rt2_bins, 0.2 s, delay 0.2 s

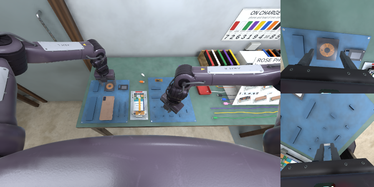R 362 -161 52, 0 -1 -100, -74 -67 0, 18. L 553 214 37, 0 0 -100, 2 -100 0, 78. Base. Head 0 60. Camera 123 0 659, 49 0 -87, 0 -100 0

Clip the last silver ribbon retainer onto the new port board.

0 126 165 127 129 128 176 232 128 128 128 128 128 128 74 128 128 128 128 128
